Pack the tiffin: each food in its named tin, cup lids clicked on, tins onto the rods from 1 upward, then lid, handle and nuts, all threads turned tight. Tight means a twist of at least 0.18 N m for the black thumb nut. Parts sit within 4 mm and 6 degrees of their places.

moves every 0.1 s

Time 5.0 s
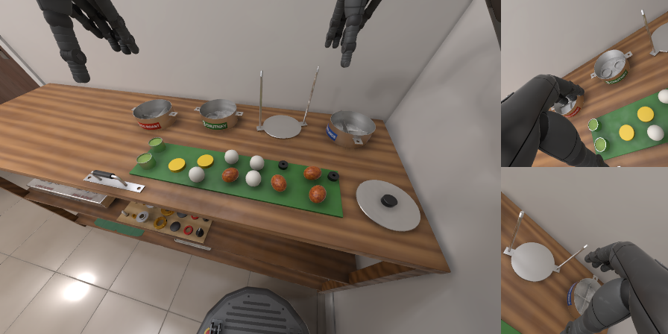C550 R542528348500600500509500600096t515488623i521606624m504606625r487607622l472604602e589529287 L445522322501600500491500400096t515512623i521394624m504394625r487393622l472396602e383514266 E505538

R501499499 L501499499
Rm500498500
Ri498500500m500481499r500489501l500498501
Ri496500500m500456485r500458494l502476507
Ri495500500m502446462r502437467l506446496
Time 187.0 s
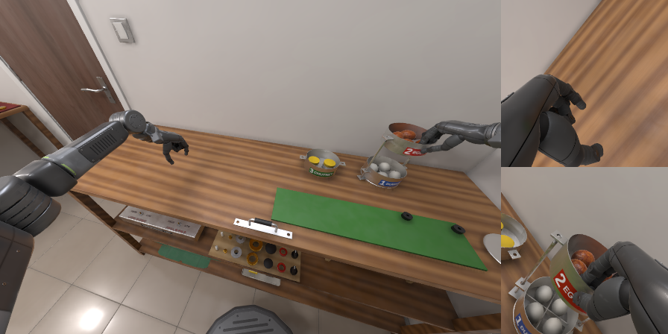C543 R643584362491595531474467591000t515538624i521551625m505548622r487548621l472556609e634557253 L426611383500600500443500418035t515488624i515419625m506457574r490460566l479461560e394565289 E494539

hold
R499499499
R499500499
R499500499501499500500
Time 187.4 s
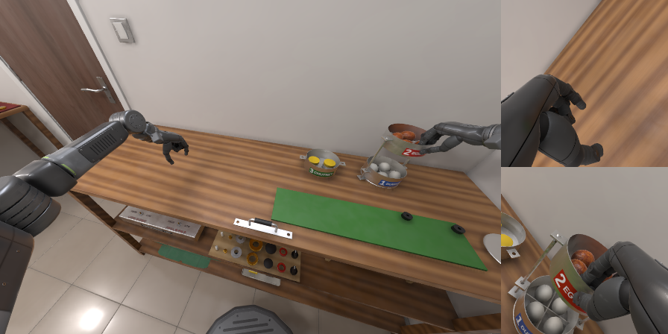C543 R643585362491595531475468591000t515538624i521551626m505548622r487548622l472556609e634557252 L426611383500600500443500418035t515488624i515419625m506457574r490460566l479461560e394565289 E494539

hold
R499497498
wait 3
R499497499
R498497499
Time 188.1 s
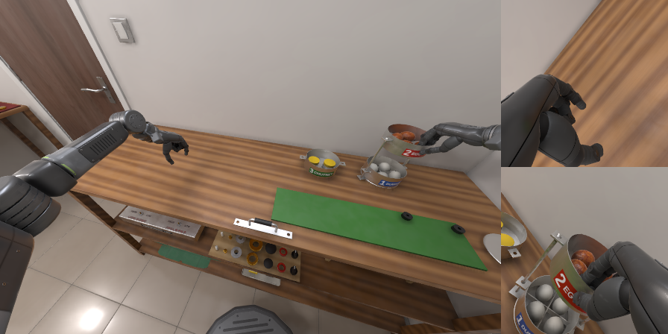C543 R643585362491595531474467591000t515538624i521551626m505548622r487548622l472556609e634557252 L426611383500600500443500418035t515488624i515419625m506457574r490460566l479461560e394565289 E494539

R498496499
R498496499
hold
Rt497537479m500498499l501498500
hold
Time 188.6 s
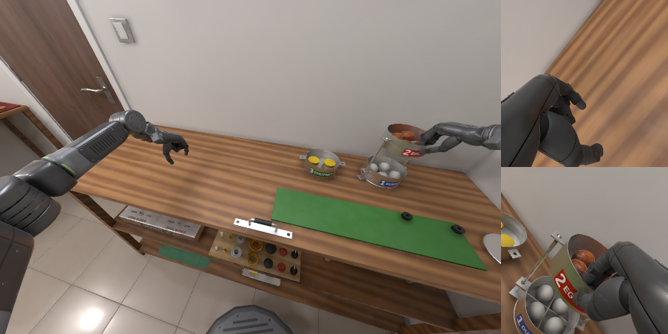C543 R643585362491595531474467591000t515538624i521551626m505548622r487548621l472556609e634557253 L426611383500600500443500418035t515488624i515419625m506457574r490460566l479461560e394565289 E494539

R499503498
R499513498500499500500
R500524499
R500531500
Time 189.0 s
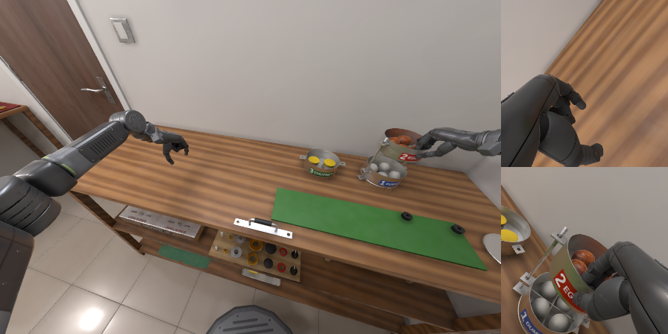C543 R643591362490595530473468591000t515538624i521551626m505548622r487548622l473556609e634558253 L426611383500600500443500418035t515488624i515419625m506457574r490460566l479461560e394565289 E494539

R500533499
R499533498500499499500
R499528498
R499521499501500500500
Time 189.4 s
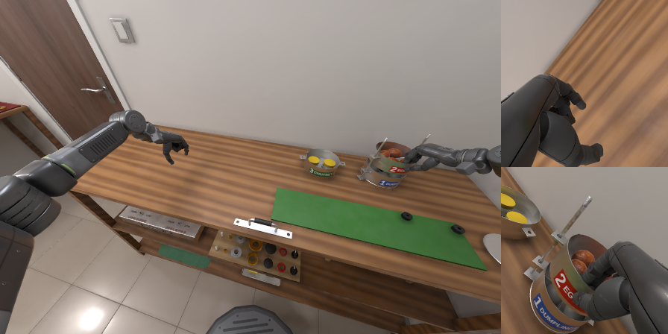C543 R643606362490595529472469591000t515538624i521551626m505548622r487548622l473556609e634560253 L426611383500600500443500418035t515488624i515419625m506457574r490460566l479461560e394565289 E494539

R499512499
R499503499
hold
hold
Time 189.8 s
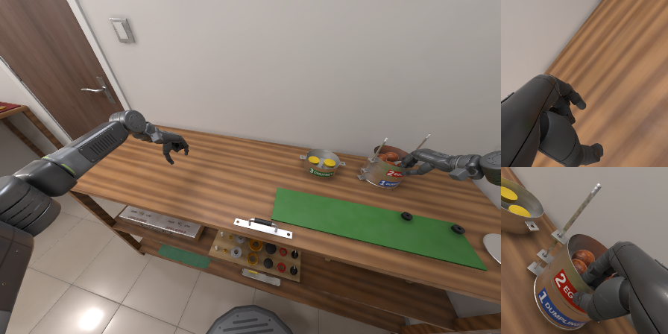C543 R643610363490595530473469591000t515538624i521551626m505548622r487548622l473556609e634561254 L426611383500600500443500418035t515488624i515419625m506457574r490460566l479461560e394565289 E494539

R499499499500500500500t498529486i498481491r502494497l500498499
Rt498510497i500493498m500499500r501498499l500499500
Rt500499500i500501500m500501500r500501500l500501500
Rm500502500l500502500
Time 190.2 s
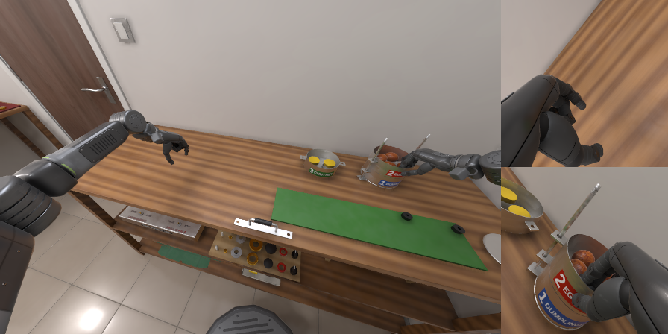C543 R643610363490595529473469591001t516535624i521554627m505548622r487548622l473556609e634561254 L426611383500600500443500418035t515488624i515419625m506457574r490460566l479461560e394565289 E494539

Rt499499499i499503500m500503500r499502500l500503500
R499499498t499500499i499502499m500503500r500503500l500503500
Rt499497499i500507499m500507501r500505500l499505500
Rt499494500i500512498m500510502r500511500l499507500
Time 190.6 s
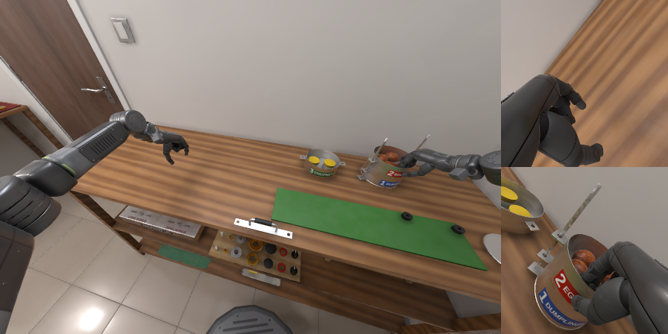C543 R643610362490595529473469591008t515532624i520556626m505554623r487553621l472561609e634561254 L426611383500600500443500418035t515488624i515419625m506457574r490460566l479461560e394565289 E494539

Ri501512498m500509502r501509500l500506500
Rt500499501i500505500m500506502r500509500
R499496499r500506500
R499486499t500502500i500498500r500503500
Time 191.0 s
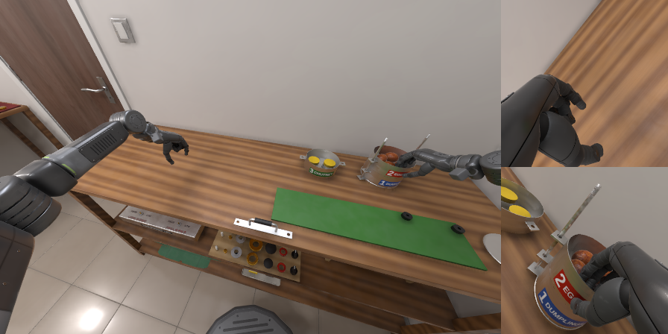C543 R643609362490595529473469591019t515529625i521564626m505562625r487564621l472566609e634561254 L426611383500600500443500418035t515488624i515419625m506457574r490460566l479461560e394565289 E494539

R498475499m499501500
R492474498500501500500i500499500
R484480496501503500500
R469490494501505500500
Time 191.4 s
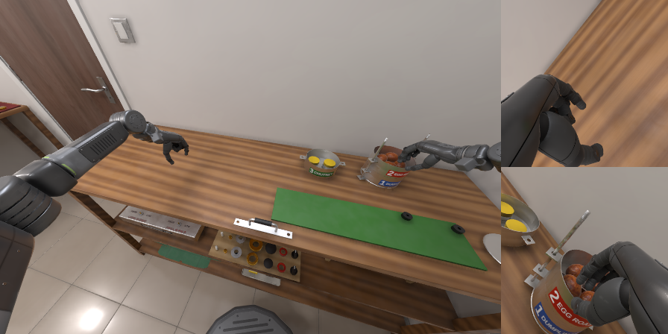C543 R638600362491595531476468592018t515530624i521563626m504563625r488564621l472566609e634558251 L426611383500600500443500418035t515488624i515419625m506457574r490460566l479461560e394565289 E494539

R456500491501507500500
R453504490501508500500
R457504491501508500500
R460503493502508500500
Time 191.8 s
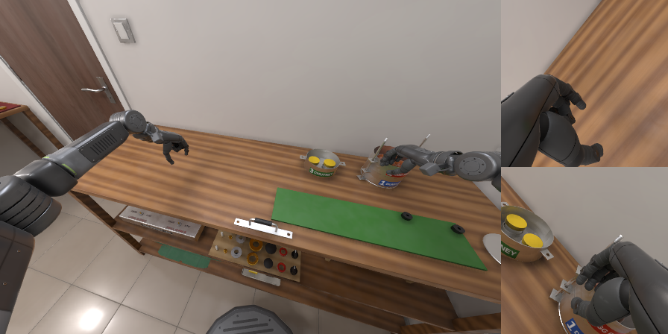C543 R620602359495594533486467593018t515530624i521563626m504563625r488564621l472566609e636553244 L426611383500600500443500418035t515488624i515419625m506457574r490460566l479461560e395565289 E494539

R461504497502508501500
R461504501501508501500
R462504504501509500500
R458505512502511500500
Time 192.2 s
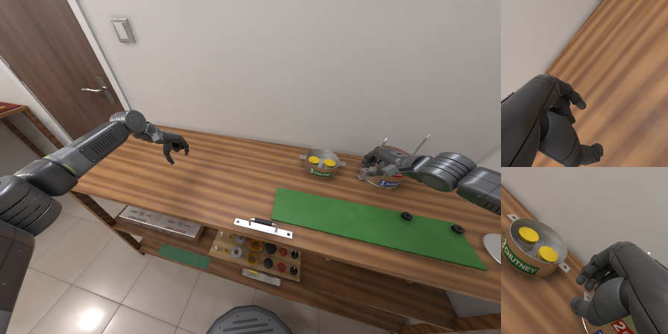C543 R603605360499594535498465594018t515530624i521563626m504563625r488564621l472566609e635555247 L426611383500600500443500418035t515488624i515419625m506457574r490460566l479461560e395565289 E494539

R452505522503512500500
R449505530503512499500e482541551
R448507535503512499500
R456506531502509499500
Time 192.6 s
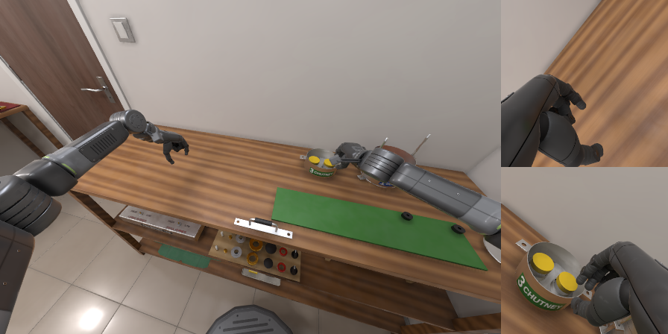C543 R582608373506592538514462591018t515530624i521563626m504563625r488564621l472566609e628572267 L426611383500600500443500418035t515488624i515419625m506457574r490460566l479461560e395565289 E494539

R465507523501506500500
R480510513
R491515505501501499500
R499512500
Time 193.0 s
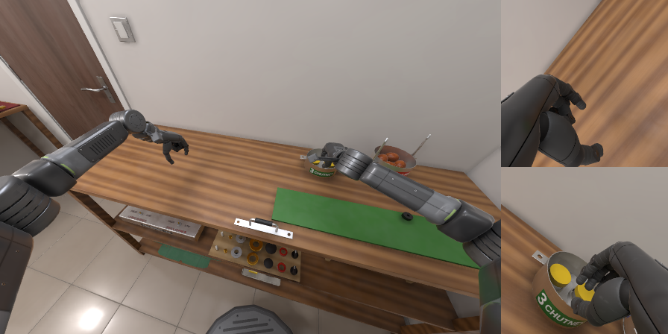C543 R575614378508592538517461590018t515530624i521563626m504563625r488564621l472566609e620580278 L426611383500600500443500418035t515488624i515419625m506457574r490460566l479461560e395564289 E494539

R500505499500500500500
R500500499
hold
hold
R500507498
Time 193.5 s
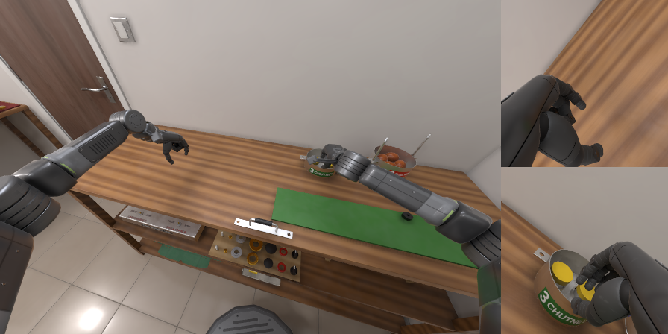C543 R575614378508592538517461590018t515530624i521563626m504563625r488564621l472566609e620581278 L426611383500600500443500418035t515488624i515419625m506457574r490460566l479461560e395564289 E494539

R501519498
R500526499
R500525499
R500516499
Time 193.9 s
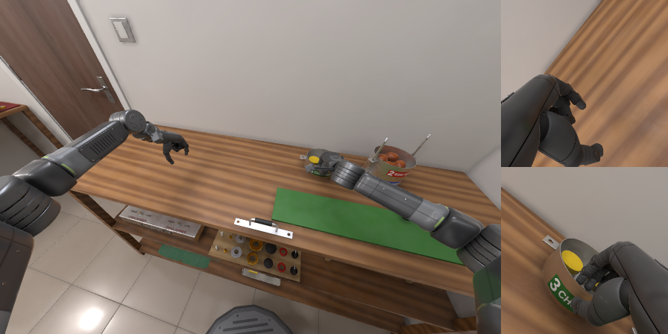C543 R575624378508592538517461591018t515530624i521563626m504563625r488564621l472566609e619584277 L426611383500600500443500418035t515488624i515419625m506457574r490460566l479461560e395565289 E494539

hold
hold
R499498499
Ri500498500m500499500l500499500
Rt500504500i500495500m500495500r500496500l500495500
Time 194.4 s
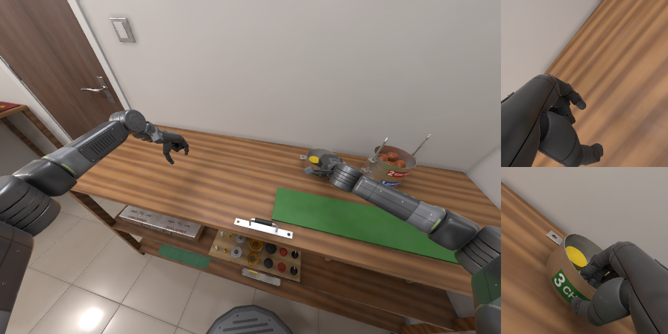C543 R575626378508592538517461591017t515530624i521563626m504563625r488564621l472566609e618585276 L426611383500600500443500418035t515488624i515419625m506457574r490460566l479461560e395565289 E494539

Ri500494500
Rt500504500i500494500m500495500r500496500l501500500
Rt500504500i500494500m500495500r500496500l500502500
Rt500504500i500494500m500495500r500496500
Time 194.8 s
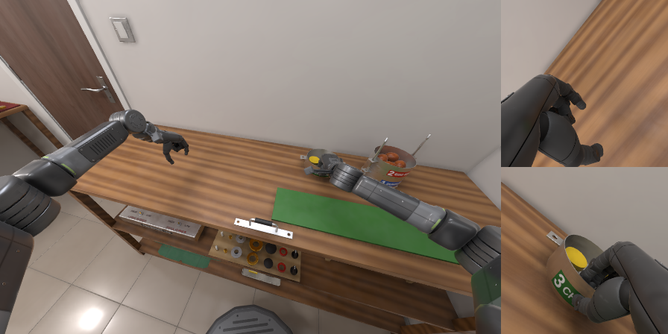C543 R575626378508592538517461591006t515535624i521555626m504556626r488559621l473564609e618585276 L426611383500600500443500418035t515488624i515419625m506457574r490460566l479461560e395565289 E494539

Rt500504500i500495499m500494499r500496500
Rt500502499m500499499r500493500l500499500
Rt502519493i499488495m501497498r500492500
Rt504533483i498481491m501494496l500498500
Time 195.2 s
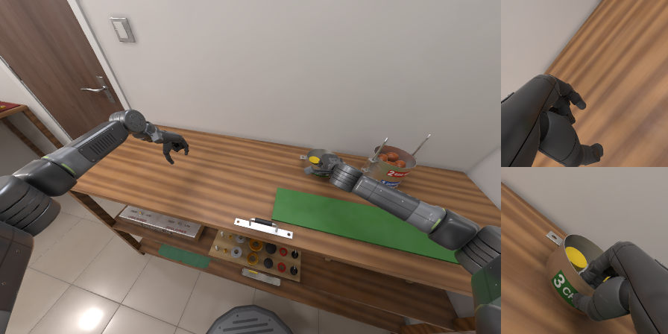C543 R575626378508592538517461591000t515537624i521553626m504552624r487552622l472564609e618585276 L426611383500600500443500418035t515488624i515419625m506457574r490460566l479461560e395565289 E494539

Rt505538478i498478488m501491495r501494497l500498500
R500494499t503530485i498482491m500496498r502493496
R500488499t502526488i497484493m500497499l500497499e502494501
R500483499t502528486i498481491m500496498r501494497e502492502
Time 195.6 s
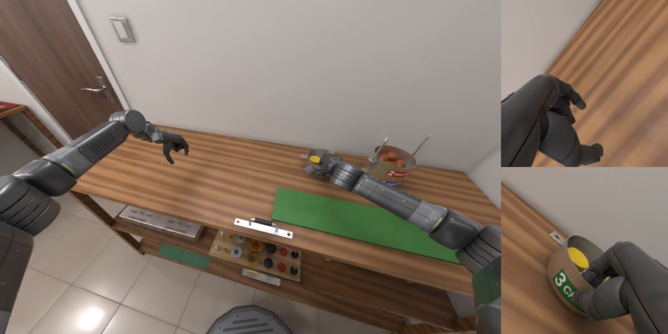C543 R575624378508592537517462591000t516539623i518553625m504550623r488551622l472562609e619584276 L426611383500600500443500418035t515488624i515419625m506457574r490460566l479461560e395564289 E494539

R499481499502501500500t503532483i501479490m500495497e501493502
R499485499t504535480i500476488m501494497l500499500
R499492499501500500500t503536479i498477488
hold
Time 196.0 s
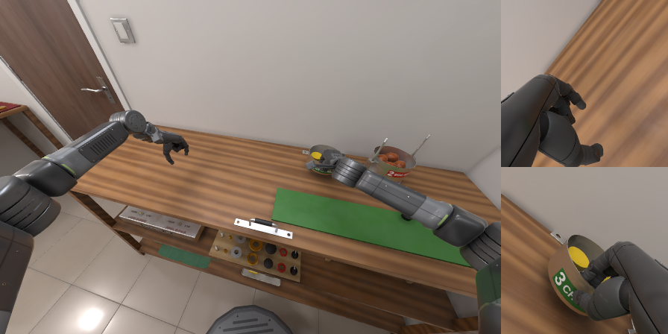C543 R575620378507592538518461590000t517540623i521553625m505549623r488550621l472561609e619582277 L426611383500600500443500418035t515488624i515419625m506457574r490460566l479461560e395565289 E494539

hold
hold
hold
R500487499
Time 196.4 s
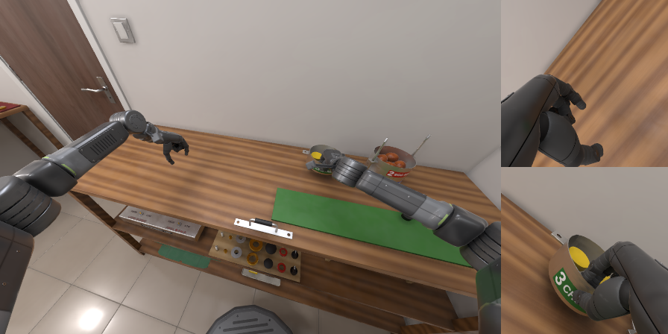C543 R575620378507592538518461591000t517540623i520553625m505549623r488550621l472560609e619582277 L426611383500600500443500418035t515488624i515419625m506457574r490460566l479461560e395565289 E494539

R500476498t502535480r501494497l501499500
R504466498501499499500
R508462496501498499500
R514456495501496499500
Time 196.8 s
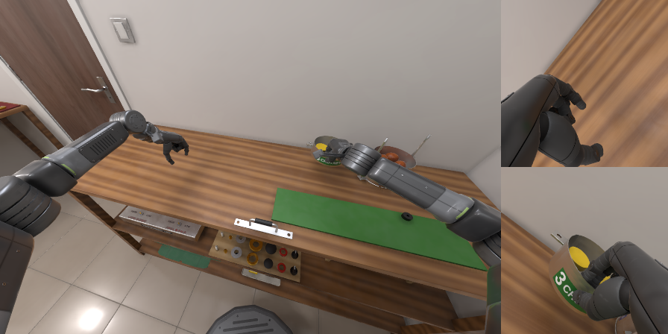C543 R578606377507592538516461591000t517540623i520553625m505549623r488550621l473560609e622578276 L426611383500600500443500418035t515488624i515419625m506457574r490460566l479461560e395565289 E494539

R519454494500495499500
R522453494500494499500
R522453494501493499500
R523453494501493499500t501534480m499494496l500499500
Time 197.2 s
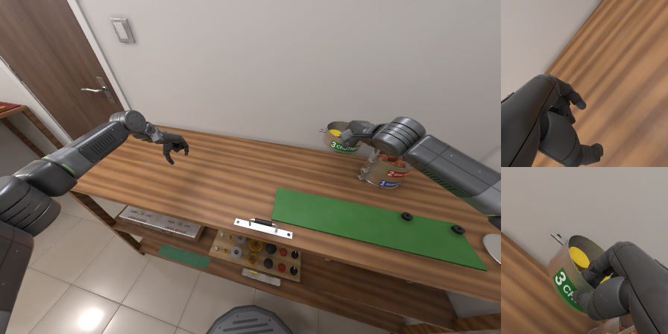C543 R587586375505592539507461592000t517540623i520553625m505549623r488550621l473560609e627568271 L426611383500600500443500418035t515488624i515419625m506457574r490460566l479461560e395565289 E494539

R523454493501492499500
R524458492500492499500
R527462492500492499500
R531470492501492499500
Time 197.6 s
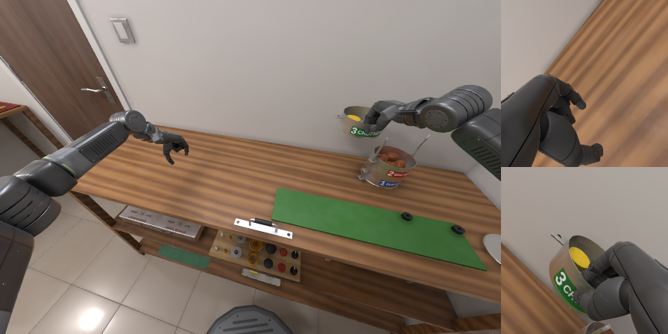C543 R598570373501592538495462592000t517540623i520553625m503549623r488550621l473559609e630562265 L426611383500600500443500418035t515488624i515419625m506457574r490460566l479461560e395565289 E494539

R535478491501492499500
R541487489501492499500
R545494488501492499500
R547499487501492499500t500534481m501495497l500499500
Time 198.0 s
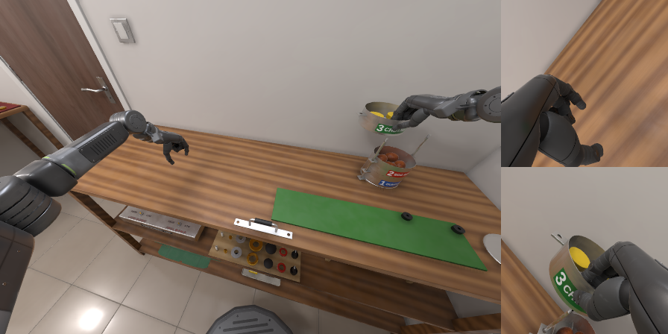C543 R617566369497592538484462591000t517540623i520553625m503549623r488550621l473559609e633558257 L426611383500600500443500418035t515488624i515419625m506457574r490460566l479461560e394565289 E494539

R547500487501493499500
R547502488501494499500
R545505488501494499500
R538508489500495499500
